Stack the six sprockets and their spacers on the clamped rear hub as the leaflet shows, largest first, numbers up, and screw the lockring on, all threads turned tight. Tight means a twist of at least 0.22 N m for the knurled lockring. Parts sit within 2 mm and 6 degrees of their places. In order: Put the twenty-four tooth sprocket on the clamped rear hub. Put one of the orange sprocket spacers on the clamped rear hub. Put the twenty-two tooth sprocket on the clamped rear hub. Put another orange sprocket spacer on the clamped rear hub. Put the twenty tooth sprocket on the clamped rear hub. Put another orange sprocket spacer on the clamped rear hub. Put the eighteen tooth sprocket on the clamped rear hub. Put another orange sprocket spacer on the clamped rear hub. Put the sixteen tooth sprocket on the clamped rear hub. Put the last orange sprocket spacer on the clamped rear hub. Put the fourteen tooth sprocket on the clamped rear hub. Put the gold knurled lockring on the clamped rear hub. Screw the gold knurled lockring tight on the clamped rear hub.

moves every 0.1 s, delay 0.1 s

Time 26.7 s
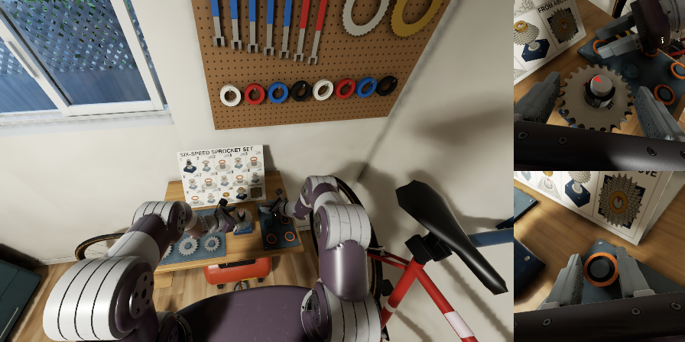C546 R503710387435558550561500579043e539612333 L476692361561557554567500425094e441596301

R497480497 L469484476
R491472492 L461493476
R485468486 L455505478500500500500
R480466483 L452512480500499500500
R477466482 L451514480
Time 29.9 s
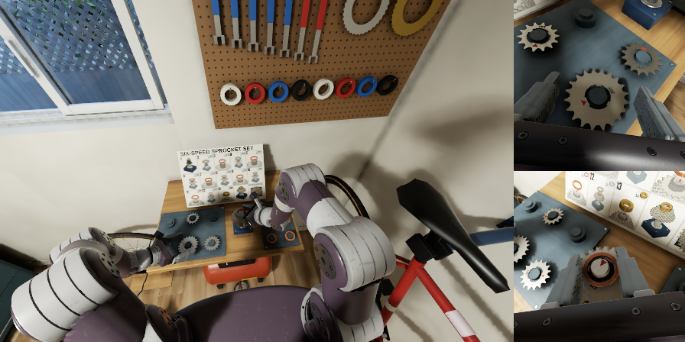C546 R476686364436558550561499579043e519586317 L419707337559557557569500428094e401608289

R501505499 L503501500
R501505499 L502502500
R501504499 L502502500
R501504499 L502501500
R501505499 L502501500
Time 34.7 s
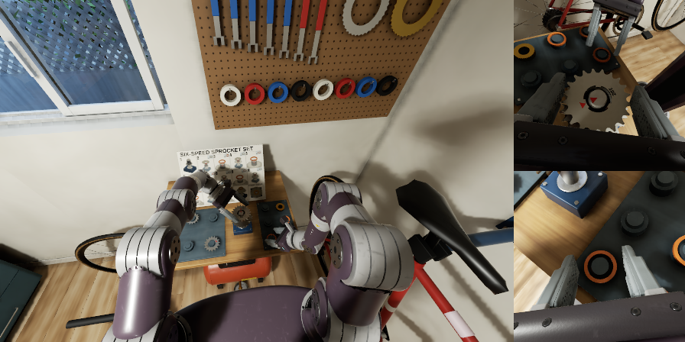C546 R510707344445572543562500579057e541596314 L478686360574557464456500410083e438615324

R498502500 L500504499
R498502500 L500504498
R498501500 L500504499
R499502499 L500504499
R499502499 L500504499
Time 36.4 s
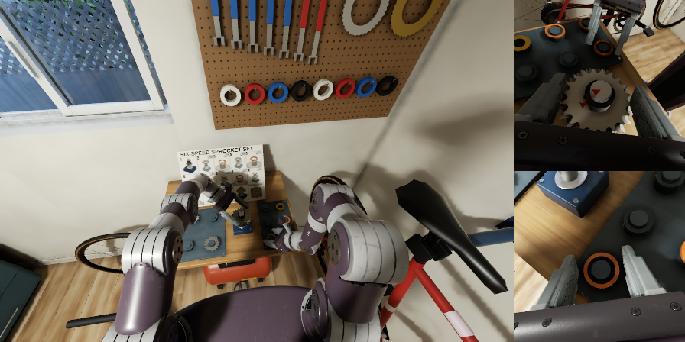C546 R508710345445572543562500579057e540600315 L478692361574557464456500410083e438621325

hold
R500499499500499500480 L500500498500500500511
L498498499
R500499499500499500500 L490493503
R499498499 L480486507501500500494
R499492499 L470482507501497500500
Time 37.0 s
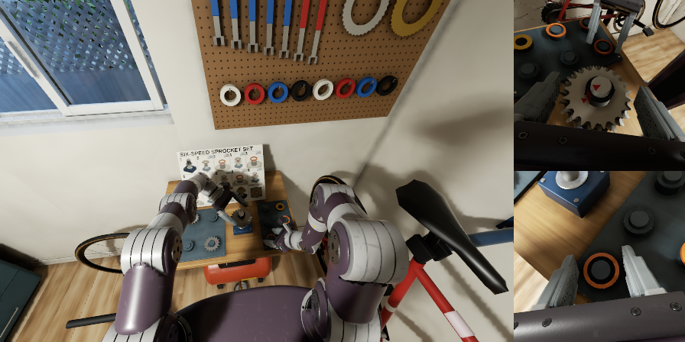C546 R508710345445572542561500579057e540599315 L475690362574557464456500410094e437620324

R498484500 L461484503500492500500
R494479502 L456493492500485500500
R489477504 L454503482500479500500
R485475506 L453508477500475500500
R482474508 L453510476500475500500
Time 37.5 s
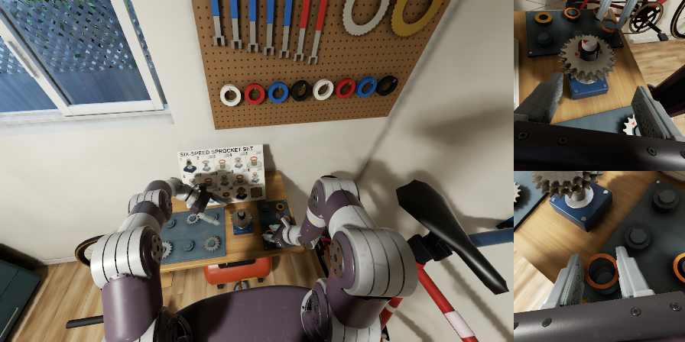C546 R505700347445572542561500579042e538592313 L454687359581557484481500402088e424611319

R479473510 L453510476499476501500
R478474511 L453510477499476501500
R478475511 L452510477500475501500
R478478511 L452510476500475500500
R478481512 L452509476499476500500
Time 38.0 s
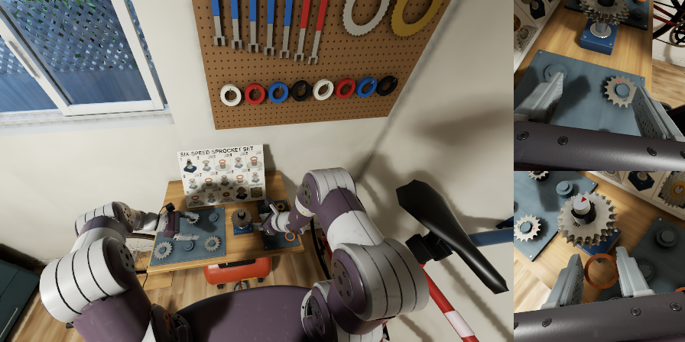C546 R494687353445572542561500579042e530580309 L428692347579557523528500404088e407603303

R478484512500501500500 L452510476499476501500
R477491512 L453511477500476501500
R477497511 L455512479500477501500
R479501511501500501500 L460516482499481500500
R482501510 L467519486499485500500
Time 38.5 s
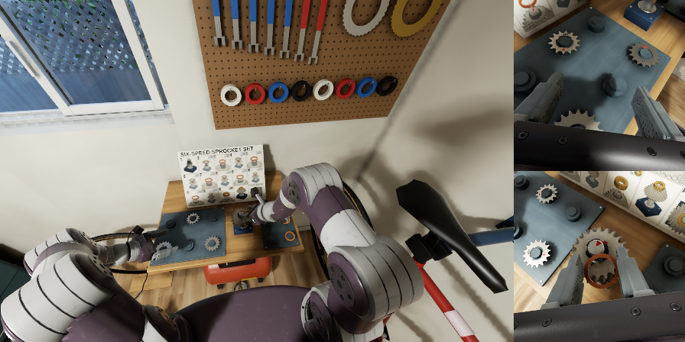C546 R482682360446573542561500579042e522577309 L403698336562557555566500425088e395604287

R485501509 L474519490500488501500
R488501506 L481516493500490501500
R494501502 L490508496
hold
hold
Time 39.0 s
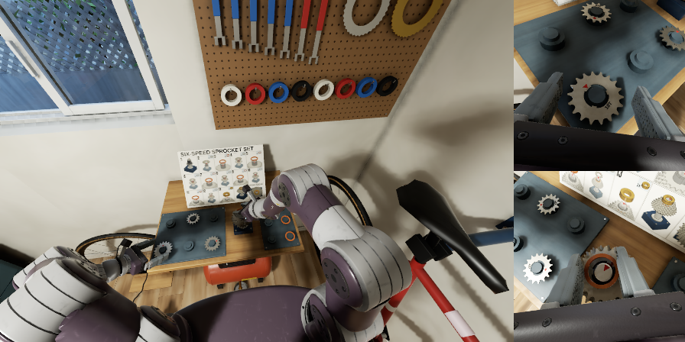C546 R475683364445572543561500579042e518580310 L393706332552557564578500437088e389611280

hold
hold
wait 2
R502499499 L502499500
hold
hold
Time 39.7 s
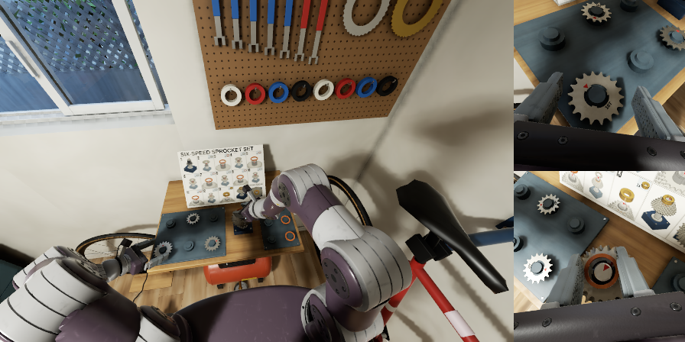C546 R475683364445572543561500579042e518580311 L393706332552557564578500437088e389611280

hold
hold
R502501500 L501500500
R502504500 L502502501
R502505499 L502503501
R502504499 L502502501
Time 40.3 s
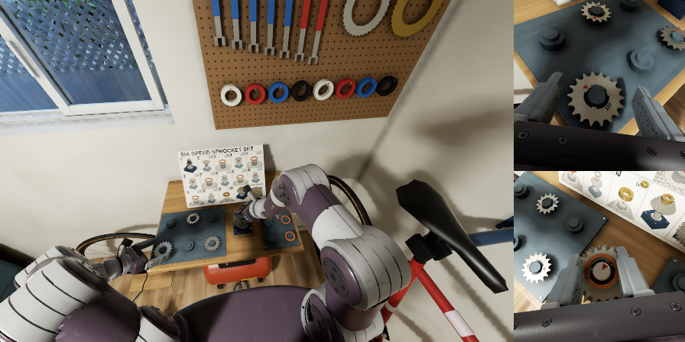C546 R475684364445572543561500579042e518581311 L393707333552557564578500437088e389611281

R501504499 L502502501
R501504499 L503502501
R501504499 L502503501
R501505499 L502503500
R501505499 L502502500
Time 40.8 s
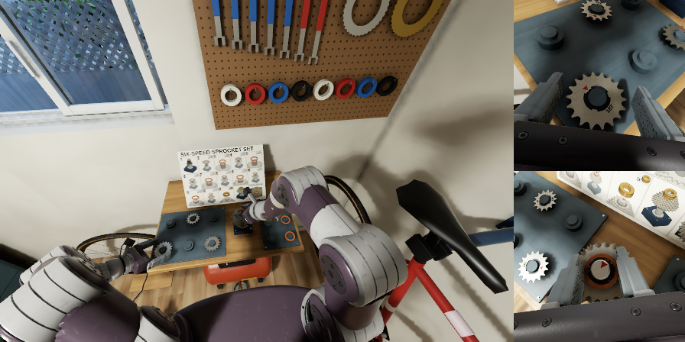C546 R475687364445572543561500579042e518583312 L394709334552557564578500437088e389613281

R501504499 L502502501
R502504499
R502504499
R501502499
hold
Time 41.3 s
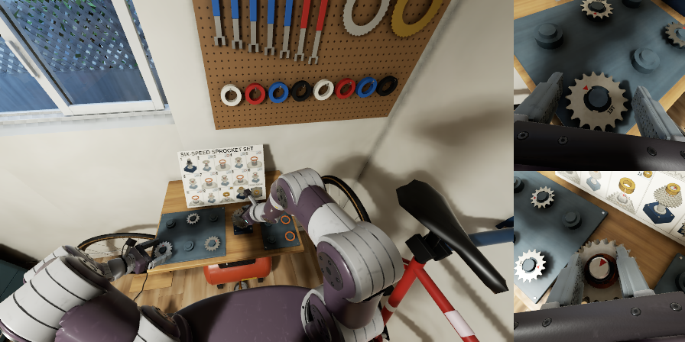C546 R476690364445572543561500579042e517585313 L394710334552557564578500437088e390614282

hold
R501499499500500500514 L501499499500500500481
R502497499 L501499499500501500500
R507491495
R514484490 L501497499
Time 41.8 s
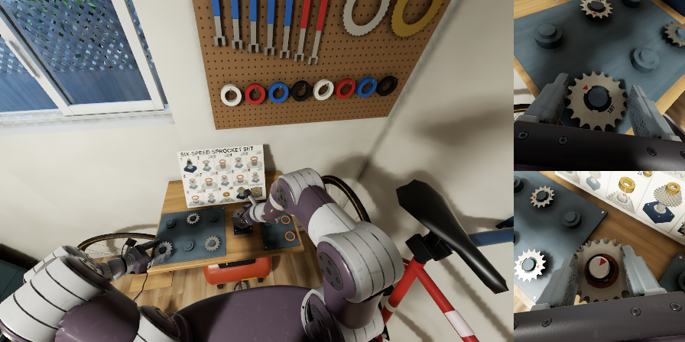C546 R476689364445572543561500579056e517585313 L394710334552557563577500437075e389614282

R522480485 L503488500500501500500
R530480483 L508478501500502500500
R538492485500500501500 L524475507500502500500
R544508487501500501500 L540477513501503500500
R547516489501500501500 L548480517501503500500
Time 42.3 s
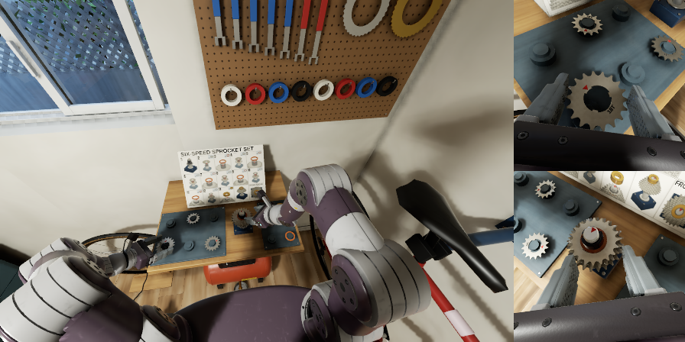C546 R491683357445571543562500579056e526577308 L401702336553558562576500435075e393607283

R548518489501500501500 L549481518500503500500
R547518488501500501500 L550481517500503499500
R547518488501500501500 L550481516501503499500
R546518488501500501500 L549481515501503499500
R545520489501500501500 L550481516501503499500
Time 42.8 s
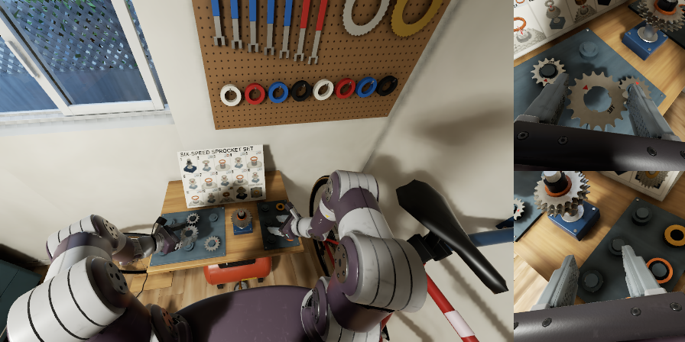C546 R515692350443569545561500579056e543584311 L426693345556558559573500431075e408596290

R538523491 L550480517501503499500
R530524495500500500500 L549481517501503499500
R520522497500500500500 L548482516
R513518498 L547484515500503499500
R507510498 L545489514
